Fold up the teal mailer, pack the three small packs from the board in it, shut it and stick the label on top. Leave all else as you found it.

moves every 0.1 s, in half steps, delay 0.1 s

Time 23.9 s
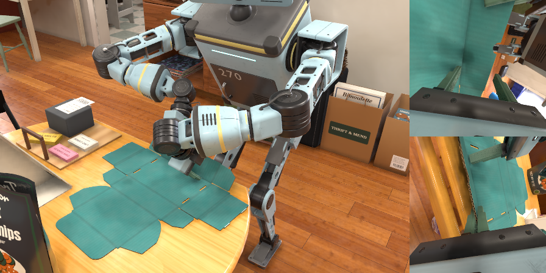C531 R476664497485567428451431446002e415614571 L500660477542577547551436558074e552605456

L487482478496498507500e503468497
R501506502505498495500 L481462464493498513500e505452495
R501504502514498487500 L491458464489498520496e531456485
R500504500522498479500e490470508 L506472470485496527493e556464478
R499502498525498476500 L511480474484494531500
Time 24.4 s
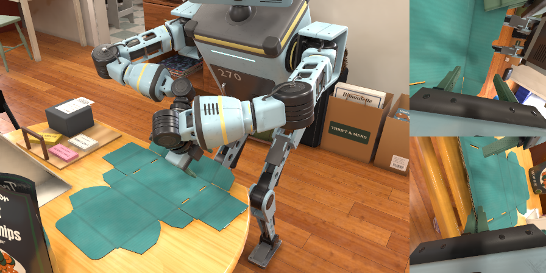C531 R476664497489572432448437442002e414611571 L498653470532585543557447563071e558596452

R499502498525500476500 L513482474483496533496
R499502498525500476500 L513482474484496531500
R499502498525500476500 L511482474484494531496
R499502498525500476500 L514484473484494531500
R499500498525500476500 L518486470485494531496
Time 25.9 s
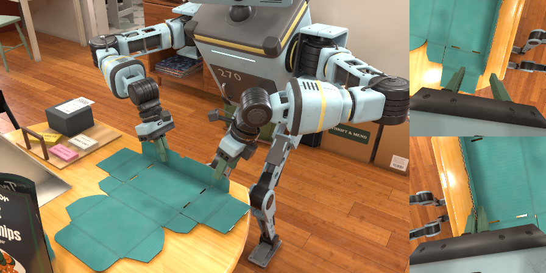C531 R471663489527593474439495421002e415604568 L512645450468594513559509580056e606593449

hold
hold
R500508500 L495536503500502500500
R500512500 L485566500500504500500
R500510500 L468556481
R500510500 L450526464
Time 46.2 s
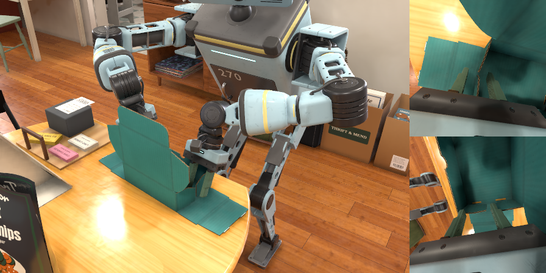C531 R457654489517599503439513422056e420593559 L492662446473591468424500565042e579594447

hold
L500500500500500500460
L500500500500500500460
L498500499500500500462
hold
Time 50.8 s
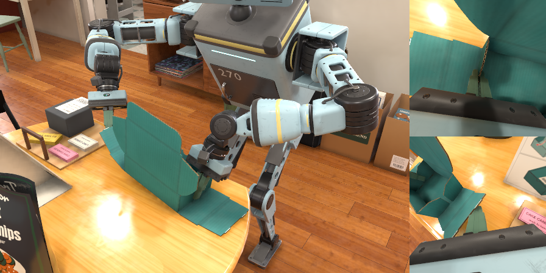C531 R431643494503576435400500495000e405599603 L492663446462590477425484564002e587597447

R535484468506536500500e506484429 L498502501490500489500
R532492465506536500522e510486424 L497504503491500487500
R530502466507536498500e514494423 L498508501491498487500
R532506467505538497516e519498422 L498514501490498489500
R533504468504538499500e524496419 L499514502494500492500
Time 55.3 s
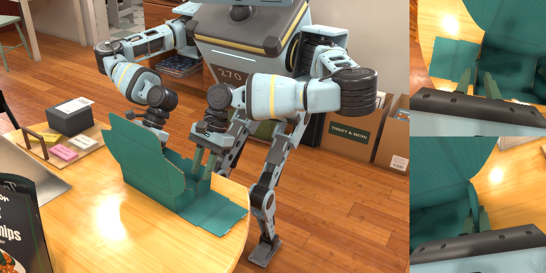C531 R449662478462582456424500565008e420606560 L498646451469590468428500569025e588586447

L536482466496534507496
L537490462495536509500
L536492464495536509497
L536494464495536509500
L535498462495536509496e572508517
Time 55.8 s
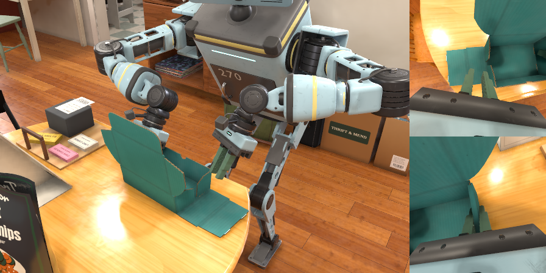C531 R449662478462582456424500565008e420606560 L508642442453585477454499589018e610589450

L532504459495536509500
L528510456498538508495
L527520453500538506500
L525526451500538506500
L525528451500538506500
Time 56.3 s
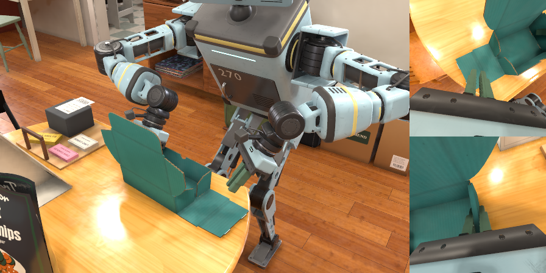C531 R449662478462582456424500565008e420606560 L517646430442581493487499599008e622593454

L528526449500538506492
L527526451500538508500
L520520462498530506500
L509510482499516502500
hold
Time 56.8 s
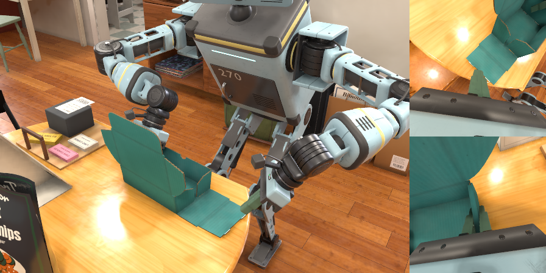C531 R449662478462582456424500565008e420606560 L523651419439579509515499599000e621598454

hold
hold
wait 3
L499504498
hold
hold
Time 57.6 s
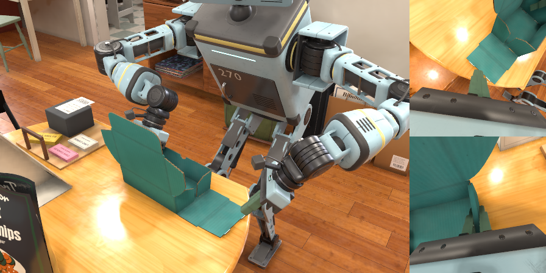C531 R449662478462582456424500565008e420606560 L523652419439579509515500599000e621598453

hold
R498508501492500490500 L493510488501500504500
R497506505484500481500 L487520478500500508500
R495504505483500479500 L483522485502500509500
R495504505484498481500 L480516497502500509500
R497504503490500489500 L472510503
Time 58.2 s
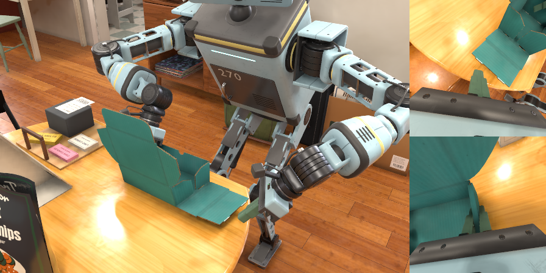C531 R449662479473581448425516564008e415610569 L520655416435575510515500599000e618601453

R498504501497500495500 L467508508e477496492
L464504509
L468496510500498500500
R501504498500500500500 L474468512500492500500
L480440513500484500500
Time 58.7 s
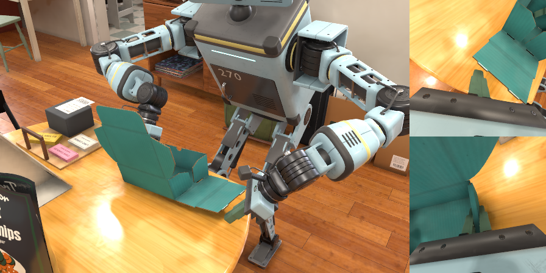C531 R448662479476580445426521564008e415610570 L512656418434574509514500599000e613600451

R501504498503500503500 L478434519499474498500
R502504499505500505500 L473444524500466494500
R503504497508500508500 L468458527500462494500
R503504497510500511500 L463472530500462494513
R503504497510500511500 L462486525500462494500
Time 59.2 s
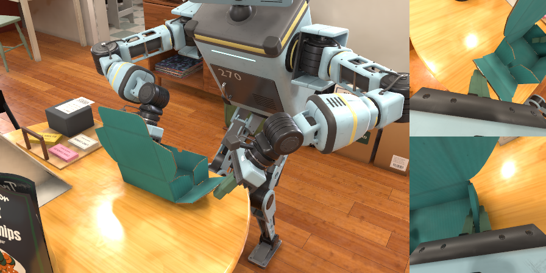C531 R449662479471581449425514565008e417609566 L505640424436576491486500599000e612590451

R505506497510498511500 L463496523502462494525e455470492
R505510497510498511500 L463502523501462496500
R505516497510500509500 L462506525501464496516
R503518497507500506500 L464504528502462494500
L468500529503462495513
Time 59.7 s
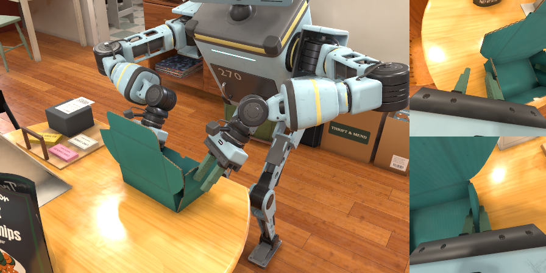C531 R449662478462582456424500565008e420607561 L495639431446579471453500588043e598584448

L475502522503464497500
L487510519503466497507
L484524521503466497500e444494502
Re501500498 L477536525503472497500
L476550521503482497500
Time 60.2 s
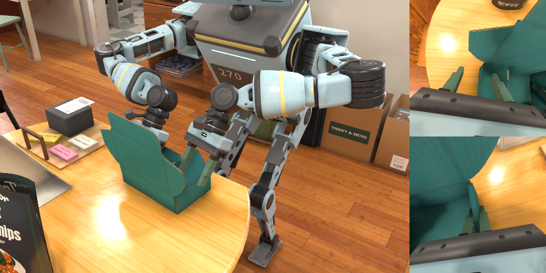C531 R449662478462582456424500566008e420607560 L489642438460581457427500568062e583582448

L480562513502494499490
L490568506
L498566499502500501469
L505562495
L508546492
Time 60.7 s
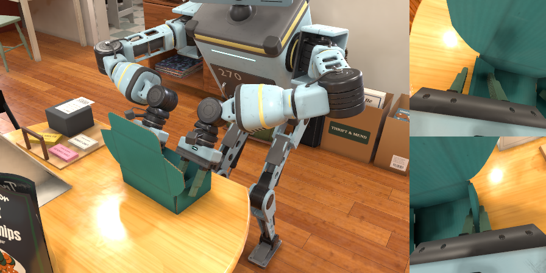C531 R449662478462582456424500566008e420606560 L485657440462582456424499565031e577591448

L506528493
L503512495e500498500
hold
L501502496501500498490
hold
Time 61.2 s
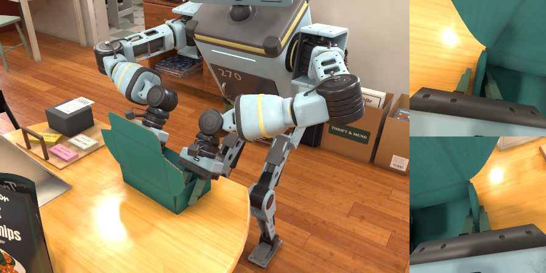C531 R449662478462582456424500566008e420606560 L487661440463582457424500565030e577592448

hold
L504502493
L504502493498500499479
hold
L499502498
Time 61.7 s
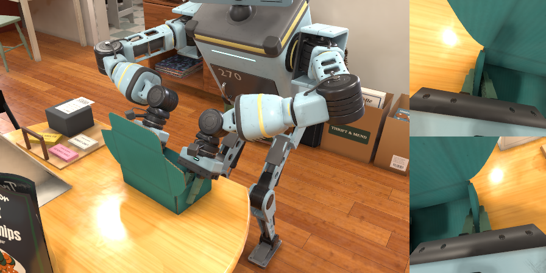C531 R449662478462582456424500565008e420606560 L487661440462582457424500565009e578592448

hold
hold
L501502496
hold
L502502494
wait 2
R497514503508500508500 L503504497492498492500
R495512503515500514500 L505508495486498484500
R492520506513500514500 L508516494488498484500
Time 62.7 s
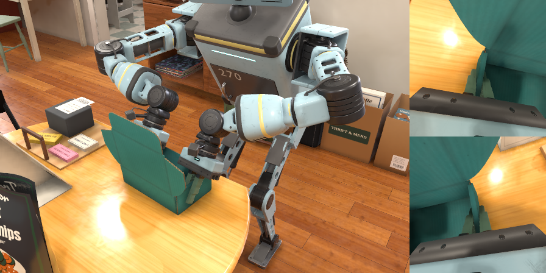C531 R449662478461581457424497565009e421606559 L487661440464582455424502566009e577592448

R490528508511502511510 L510524492489496487510
R488530507510502509506 L511526490491496487506
hold
R491516502
R491516502504504507506 L503518495493498496506
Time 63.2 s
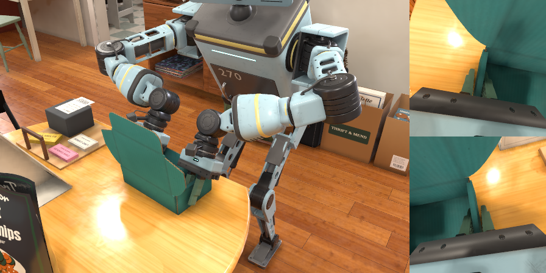C531 R449664479459582460423493564016e421606558 L488662439468582453425508566016e575592448

R494512498 L501516498
R501504496501502504500 L499508504496496499506
R515478506496500501500 L506482516499498504500
R526452519491502495500 L519454530502498509500e530474498
R530434529492502492500 L524434533506498510500e540462498
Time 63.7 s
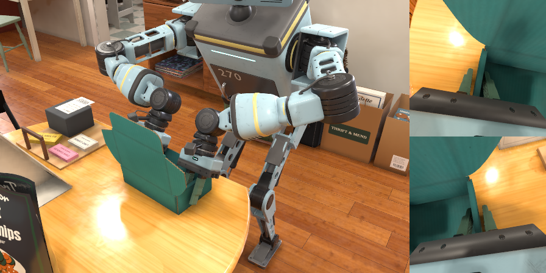C531 R451661480459582460424493564022e421605559 L489660441468583454424507565023e578589448

R530436529498500491500e494482509 L524436533509500505500e533464500
R521450516511500490500e501470496 L513452522510500492500
R513470506519502491500e508468486 L505470512511498482500
R506480500514502493500 L498482506508500486500
hold
